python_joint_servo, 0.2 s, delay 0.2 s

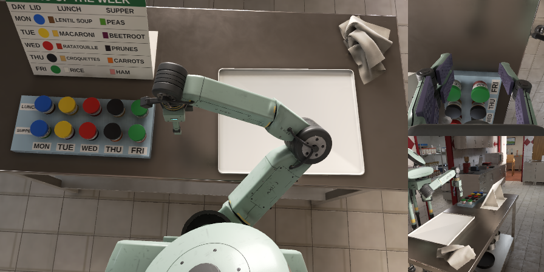R joints 48 110 -57 118 -56 106 -12, 551 105 174, 0 1 -100, -100 -6 0, 66. Torso joints 619. Base. Camera 236 6 1129, 27 2 -96, 6 -100 -1
arm.servo_j([0.840, 1.915, -0.999, 2.065, -0.974, 1.856, -0.210])
arm.gripper.move(0.066)
torso.move(0.619)
base.move(0.000, 0.000, 0.000)

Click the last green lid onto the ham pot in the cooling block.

arm.servo_j([1.091, 1.922, -0.987, 2.055, -0.962, 1.876, -0.461])
